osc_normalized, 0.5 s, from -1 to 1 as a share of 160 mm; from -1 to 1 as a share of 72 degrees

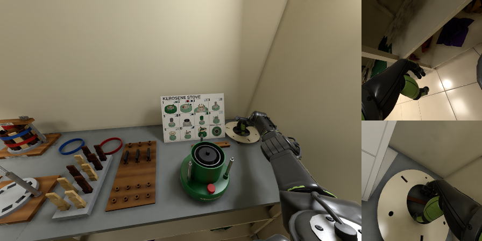R 557 -677 875, 1 0 -100, 88 -48 0, 61, tips 15 9 125, 21 85 126, 4 85 125, -12 86 122, -27 88 109. L 220 324 512, -13 20 -97, -99 6 14, 30, tips 15 -24 124, 23 -69 125, 6 -69 125, -10 -40 66, -21 -39 59. Base. Head -22 35. Camera 103 -35 1439, 76 -31 -57, -38 -93 0

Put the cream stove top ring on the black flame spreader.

[-0.002, 0.001, 0.002, 0.000, 0.000, 0.000, -1.00, 0.002, -0.169, -0.025, 0.000, 0.126, -0.008, 0.000, 0.153, -0.006, 0.000, 0.115, 0.001, -0.002, 0.103, -0.042, 0.000, 0.000, 0.000, 0.000, 0.000, 0.000, 0.36, 0.000, 0.000, 0.000, 0.000, 0.000, 0.000, 0.000, 0.000, 0.000, 0.000, 0.000, 0.000, 0.000, 0.000, 0.000, 0.000, 0.000, 0.000, 0.000, 0.000]
